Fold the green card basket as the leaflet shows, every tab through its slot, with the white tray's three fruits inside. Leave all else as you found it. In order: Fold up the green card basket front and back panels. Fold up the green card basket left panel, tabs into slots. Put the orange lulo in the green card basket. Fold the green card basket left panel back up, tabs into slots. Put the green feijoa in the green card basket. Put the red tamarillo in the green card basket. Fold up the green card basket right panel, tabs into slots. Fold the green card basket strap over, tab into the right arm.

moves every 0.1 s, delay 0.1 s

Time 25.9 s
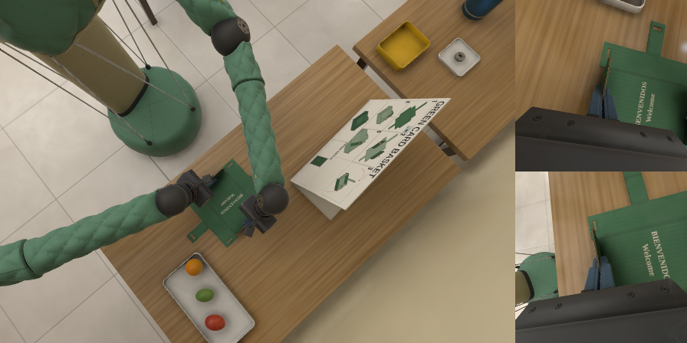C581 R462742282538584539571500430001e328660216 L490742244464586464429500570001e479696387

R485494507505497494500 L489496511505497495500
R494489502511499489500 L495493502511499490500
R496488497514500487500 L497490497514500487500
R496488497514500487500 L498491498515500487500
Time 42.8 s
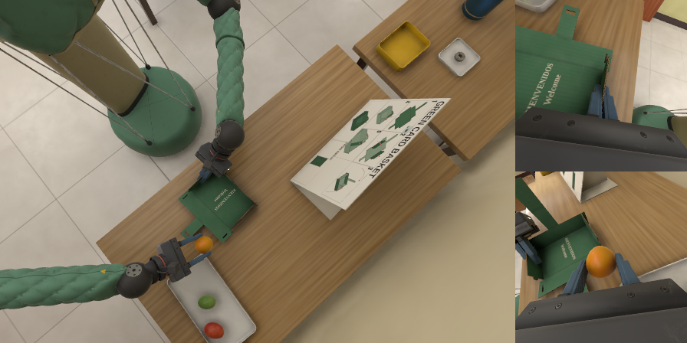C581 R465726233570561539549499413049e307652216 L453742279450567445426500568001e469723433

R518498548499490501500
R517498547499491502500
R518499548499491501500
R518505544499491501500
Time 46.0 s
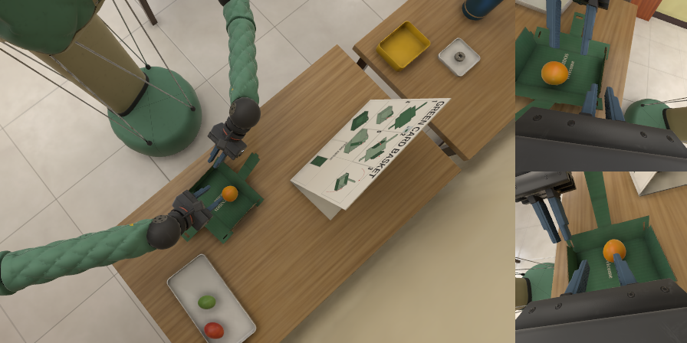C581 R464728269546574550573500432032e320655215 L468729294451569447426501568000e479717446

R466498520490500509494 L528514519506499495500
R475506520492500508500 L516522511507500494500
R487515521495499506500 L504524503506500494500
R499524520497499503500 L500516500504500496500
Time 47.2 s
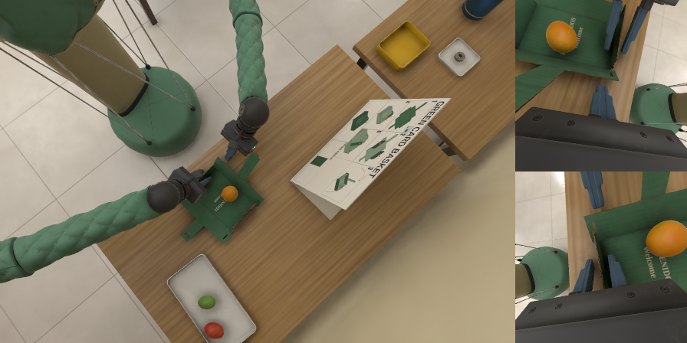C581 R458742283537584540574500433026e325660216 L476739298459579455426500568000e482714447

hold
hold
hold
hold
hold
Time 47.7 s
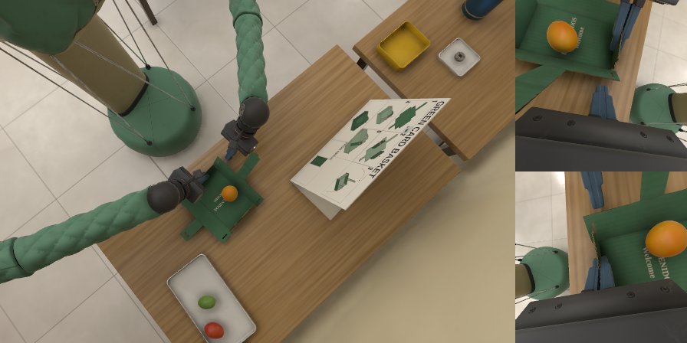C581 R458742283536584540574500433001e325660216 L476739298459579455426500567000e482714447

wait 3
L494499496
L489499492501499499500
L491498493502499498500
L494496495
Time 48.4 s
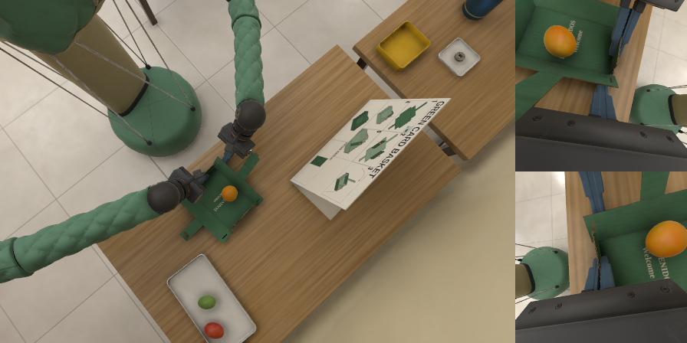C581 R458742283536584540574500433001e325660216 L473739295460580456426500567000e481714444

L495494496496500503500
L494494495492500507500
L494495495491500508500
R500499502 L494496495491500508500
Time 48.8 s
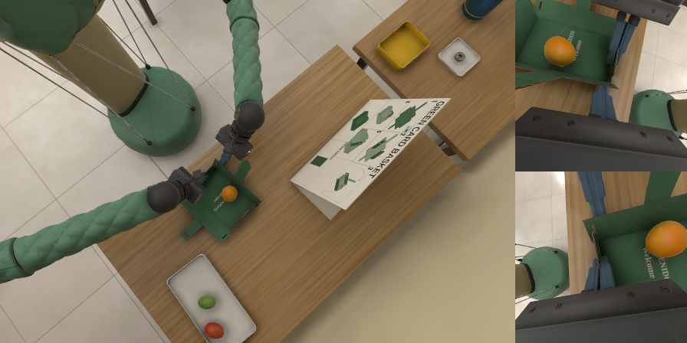C581 R458742283537584540574500433001e325660216 L471738293454573449426500567000e478717445

L495497495494500505500
L494499496497500503500
L494498495
L495498496
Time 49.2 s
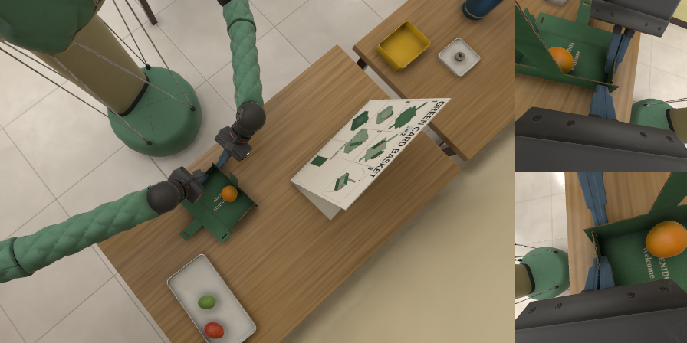C581 R458742283537584540574500433001e325660216 L469737290450567445426500567000e475720444

L496498497
L495498497
hold
hold
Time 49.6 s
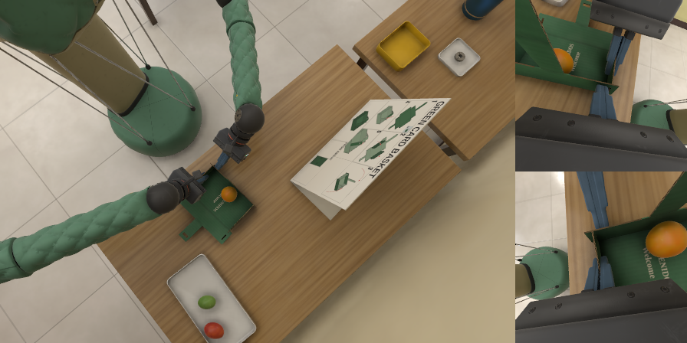C581 R457742283537584540574500432001e325660216 L468737289450567445426500567000e476719443

L500499503
L504499507
L509499511
L511498513e501500506
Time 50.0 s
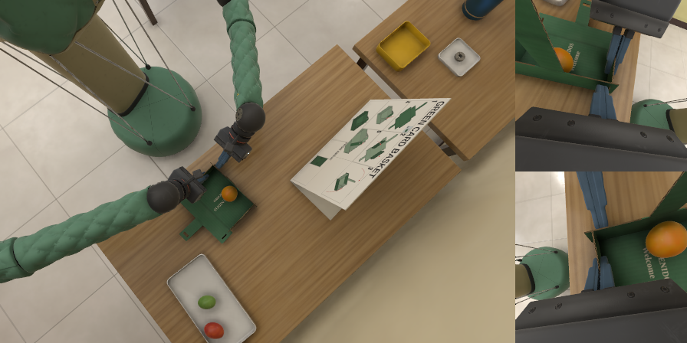C581 R458742283537584540574500432001e325660216 L470737292450567445426500567000e476719445

L507498509
hold
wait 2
R500499501500500500523
hold
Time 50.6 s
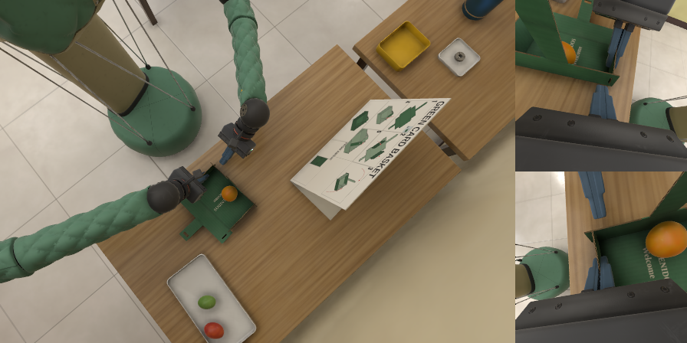C581 R458742283537584540574500432001e325660216 L472737294450567445426500567000e476719447

hold
hold
hold
hold
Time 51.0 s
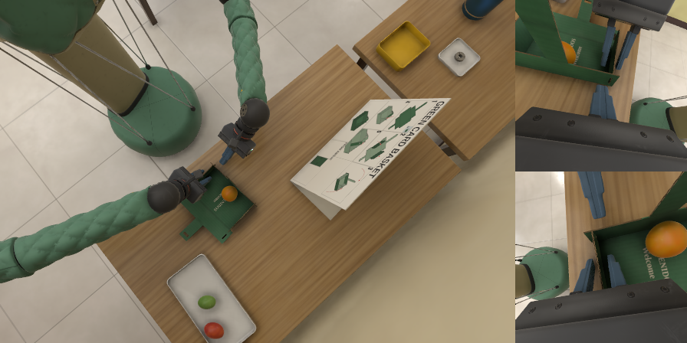C581 R458742283537584540574500432024e325660216 L472737294450567445426500567000e476719447

R495489497
R489474490
R487467480500501499500 L495492500500500500515
R489470471501503499503 L487480498
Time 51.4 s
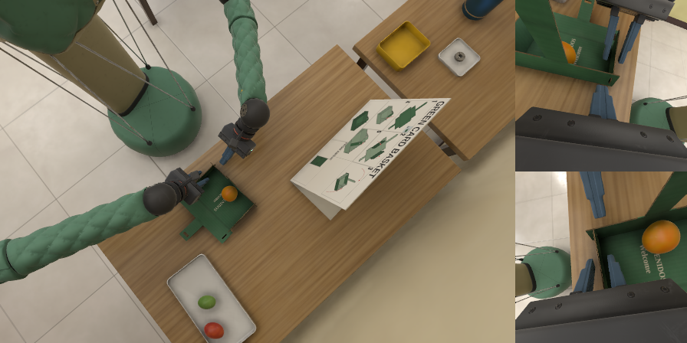C581 R455736280537584540574500432024e319654215 L472737294450567445426500567000e476719447

R493478461502506498508 L480476494500500500526
R500488454502508496500 L477483490500501499500
R504495449502510494505 L478496486
R505497448503510494500e489492500 L481510484
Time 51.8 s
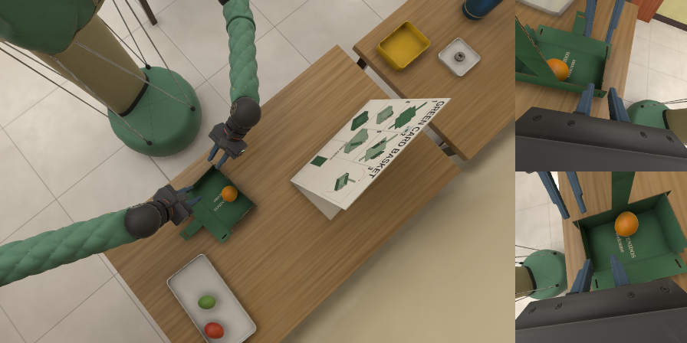C581 R453728261545581538567498425037e309648214 L463729290450567445426500567026e476719442

R505497448503510495505 L481519483
R505496449502510495500 L483521483
R505496448502511494506 L484519485e485509481
R505496449503511494500 L487515488
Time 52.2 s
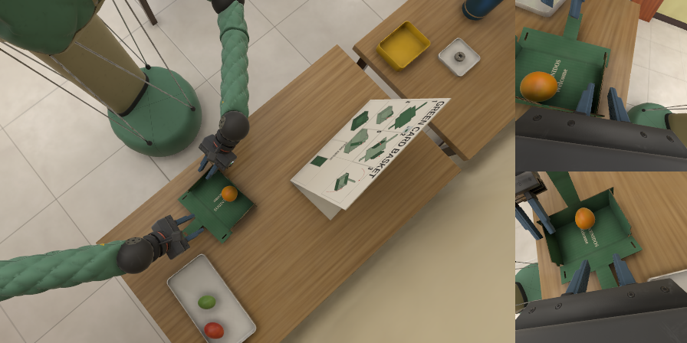C581 R456727238557575534554497416048e304645214 L455738281450567446426500568026e471723435

R504497447503511494505 L491510492
R504496448502510494500 L497503498
R504496448502510495506 L499499501499500500474
R505496447502511495500
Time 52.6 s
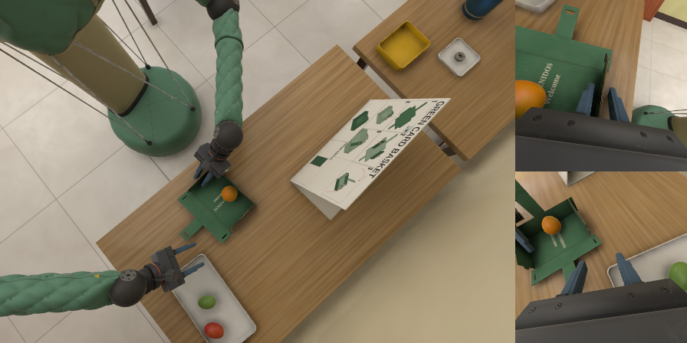C581 R458727214568568527540497408059e303645215 L452742278450567445426500568026e469724433

R505498448502511494505
R504502449502510494500
R503506453503510495505
R503513458502510495500e515521503
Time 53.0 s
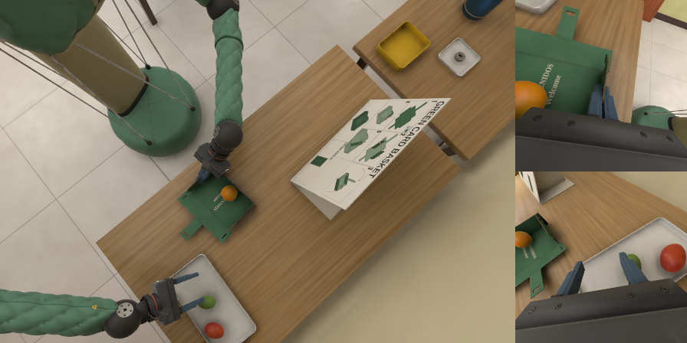C581 R460727191576561519525499403069e304650216 L452742278450567445426500568001e468724433

R503512470501507496500e516518502
R501506488e511513502
R500499499
hold
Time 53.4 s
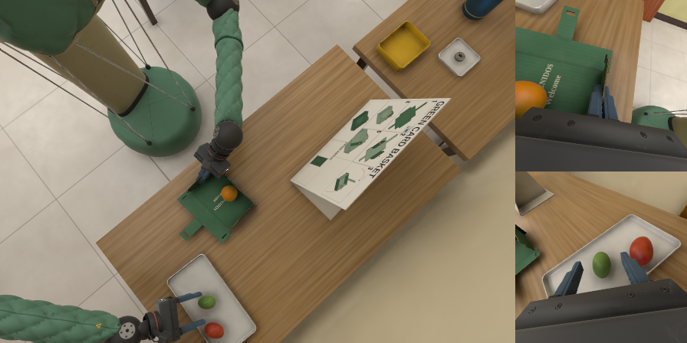C581 R461732180580558514517500402069e306654216 L452742278450567445426500568001e468724434

hold
L500499501500500500500
hold
hold
hold
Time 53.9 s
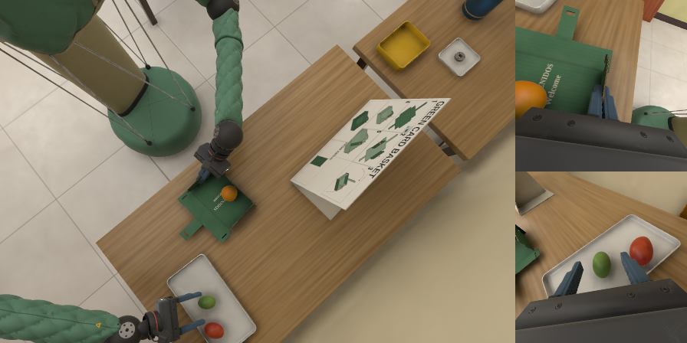C581 R461732180580558514517500402069e307654216 L452742278450567445426500568001e468724433

R506511504500500500497 L500499501
R512523507
R514524507
R512517504500501500500
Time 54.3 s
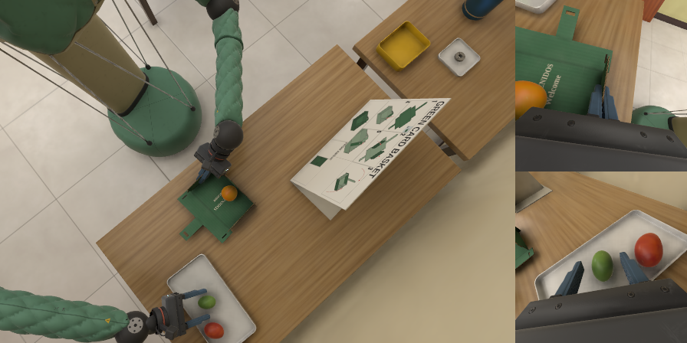C581 R465739181580558514518500402066e310658217 L452742278450567445426500568001e468724433

R507507503
hold
hold
R499498502500500500460
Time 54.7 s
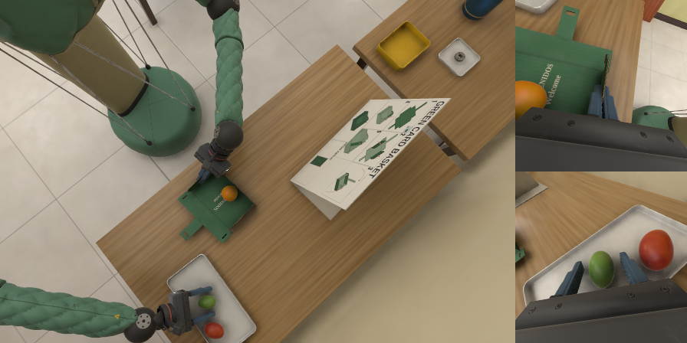C581 R467742182581558514517500401066e313661218 L453742278450567445426500568001e468724433

R499499502500500500460
R500498501500500500460
R500498501500500500460
R500498501499500500490
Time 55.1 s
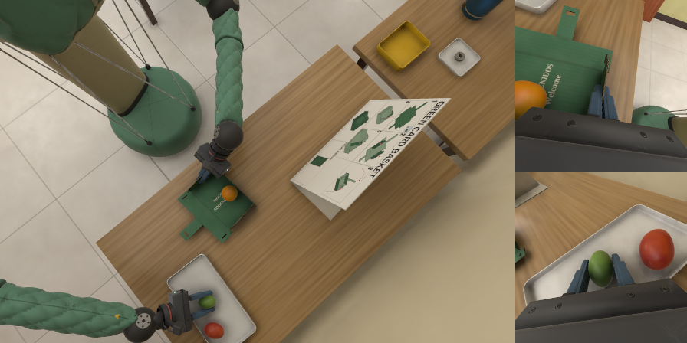C581 R467742182580558514517500401039e314661218 L453742278450567445426500568001e468724433

R500498501499500500490
R500498501500500500490
hold
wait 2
R499496502
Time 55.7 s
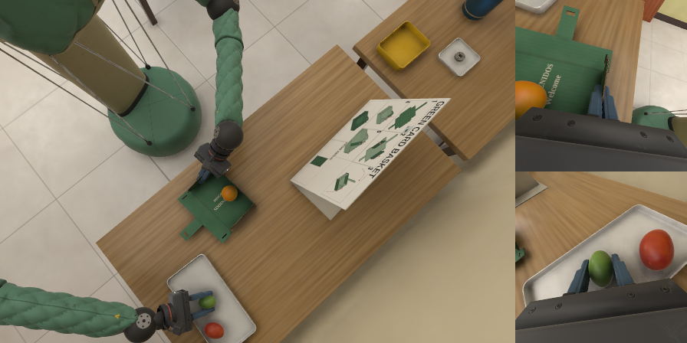C581 R467742182581558514517500401038e314661218 L453742278450567445426500568001e468724433

R499488502
R500479501
R500475501
R499476501
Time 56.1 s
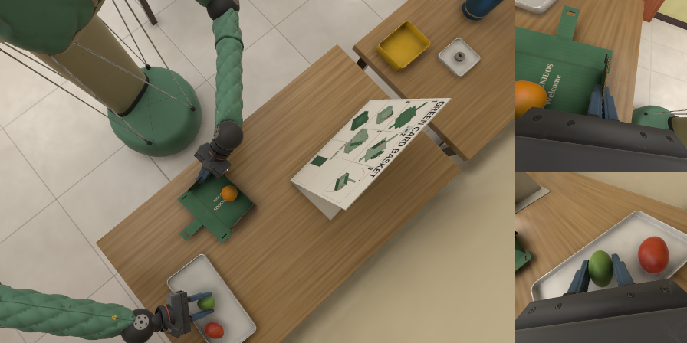C581 R467736182580558514517500401038e312657217 L453742278450567445426500568001e468724433

R499484501
hold
R500497501
hold
hold
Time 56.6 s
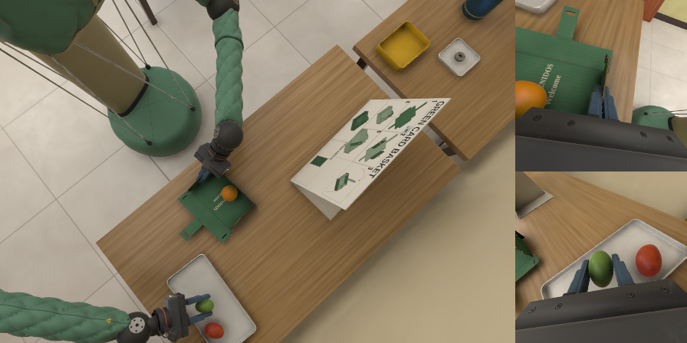C581 R467732182580558514517500401038e311656216 L453742278450567445426500568001e468724433

hold
R500497501
hold
R500497501
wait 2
R498486514500497500500
R498476528499493501500
R497480540499491501500
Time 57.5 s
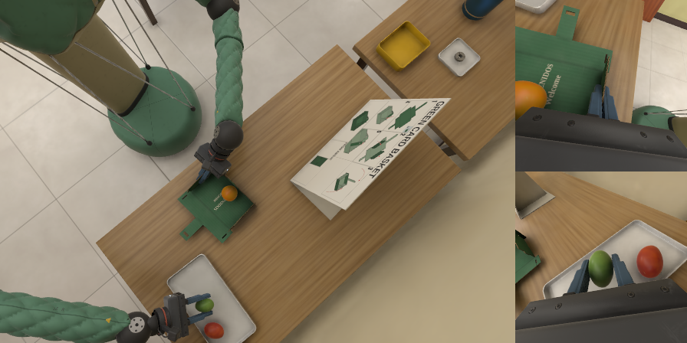C581 R467729186580558516520500402038e309652215 L453742278450567445426500568001e468724434

R497490549500489501500
R496497550500489501500
R496498551500490501500
R496499552499490501500e504500499
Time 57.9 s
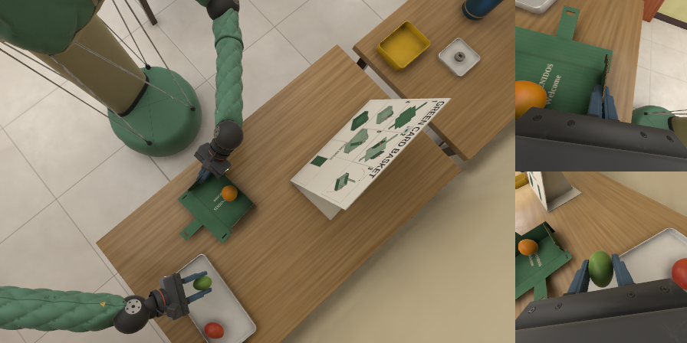C581 R465725206576559527535499406038e306650215 L453742278450567445426500568001e469724433

R497498552499490502500
R497498551500490502500
R496499552500490501500
R496499550499490501500
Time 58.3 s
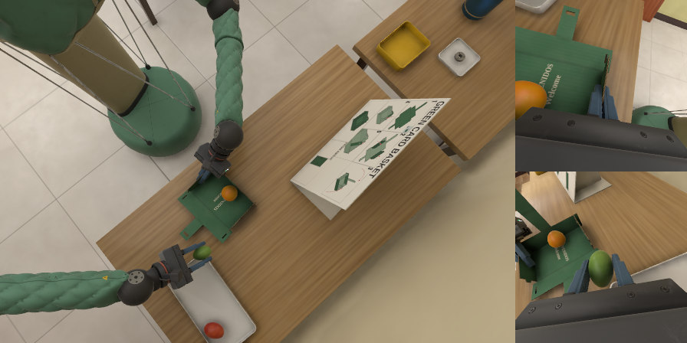C581 R464725228569561538548499412038e306649215 L453742278450567445426500568001e469724433

R496498550500490501500
R496498551500490501500
R496500551499490501500
R498507547499490502500
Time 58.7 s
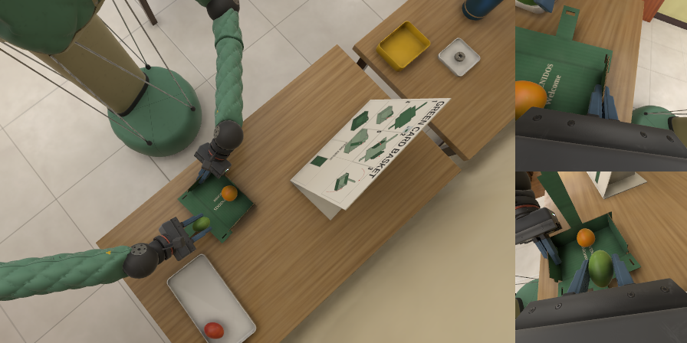C581 R462725250562563547561499420038e308651215 L453742278450567445426500568001e469724433

R500516542500490502500
R502525531500490501500
R504529522499492501500e522521504
R504523514500495501500
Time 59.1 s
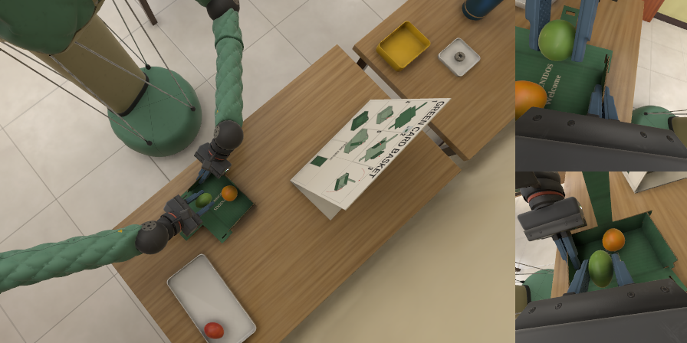C581 R462734266553564555572500430038e316659216 L453742278450567445426500568001e469724433

R502513507
R500510504
R501509503
hold
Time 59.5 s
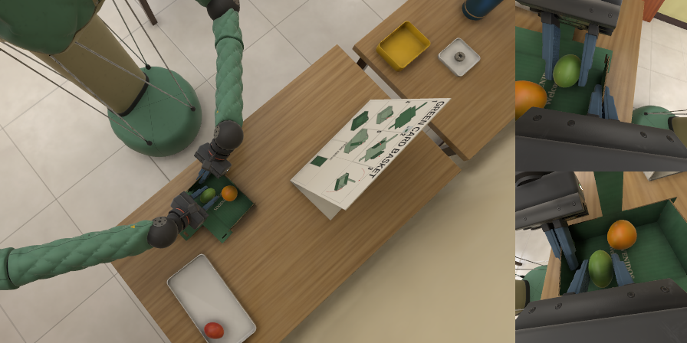C581 R464742269551564557574501432038e318662217 L453742278450567445426500568001e469724433

hold
hold
hold
R500499501499500500512
hold
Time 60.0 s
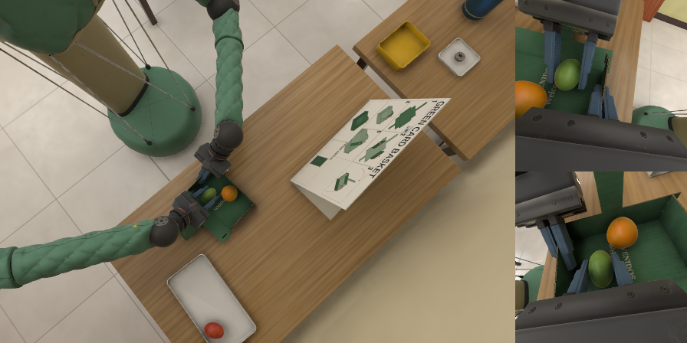C581 R464743269551565556574501432038e319663217 L453742278450567445426500568001e468724433

hold
hold
hold
hold
R497489499
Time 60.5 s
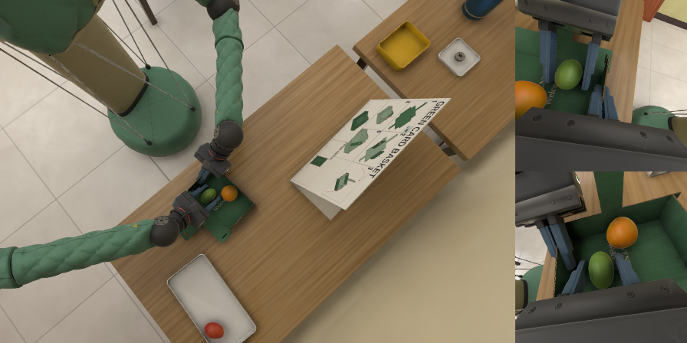C581 R464743269551565556574500432050e319663217 L453742278450567445426500568001e469724433

R494472496
R493461489500501499500
R493460481500502499500
R496470470501503500505
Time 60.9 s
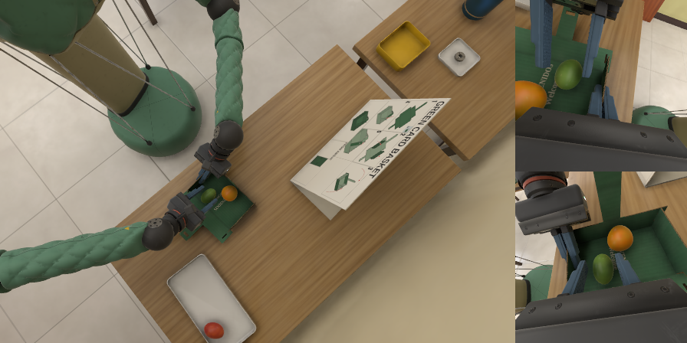C581 R462733266552565556573500432050e315657216 L453742278450567445426500568001e469724433

R500486459501506500500
R503495451501508499508
R503498447500508498500e499499500
R504498448500508498503e500500500
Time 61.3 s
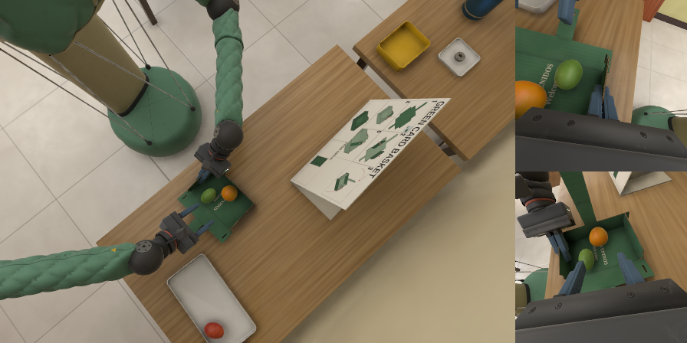C581 R462726245558563551566500425058e309652215 L452742278450567445426500568001e468724433

R504497448500508499500e503502500
R503498449500508499504e505504500
R503498447500509499500
R503498448501509499503
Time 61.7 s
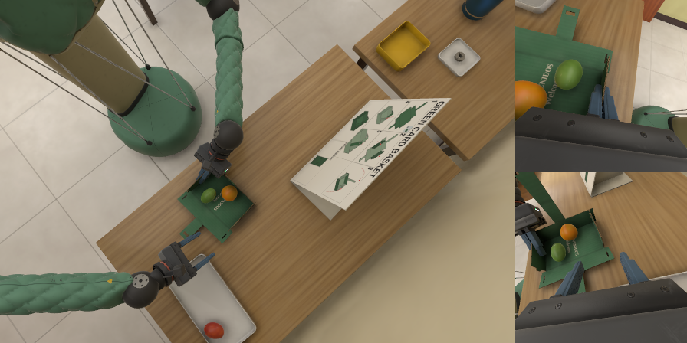C581 R464725221565562544557499418065e309651215 L452742278450567445426500568001e469724433

R503498450500508499500
R503498448500508499503
R503498449500508499500
R503498448500509499504
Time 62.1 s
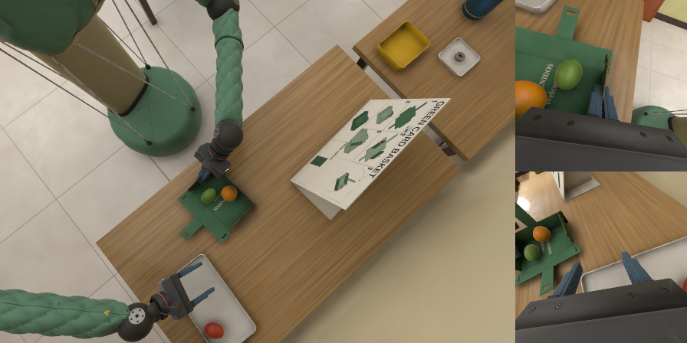C581 R465725198571560537546500411071e311653215 L452742278450567445426500568001e469724433

R503498449500509499500
R503499449500508499503
R503502450500508498500e526512501
R502508455500508499503
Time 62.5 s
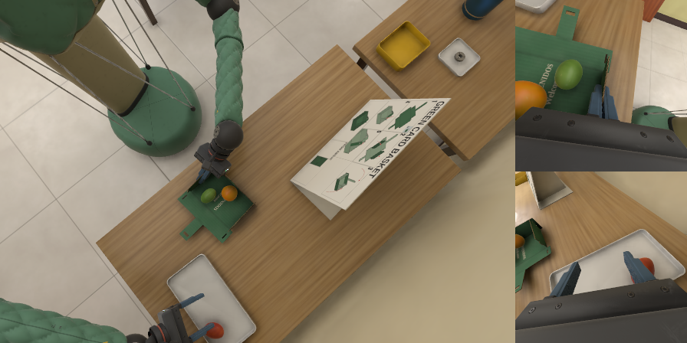C581 R467726174576559528535500406078e318656215 L453742278450567445426500568001e469724433

R502513459500508499500
R502512470500506499500
R501505487
hold
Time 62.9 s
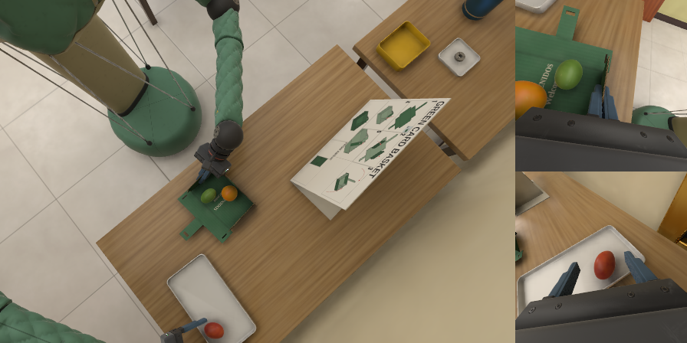C581 R468731158579557522526501403081e324661216 L453742278450567445426500568001e469724434

hold
hold
hold
R506511505500500500494
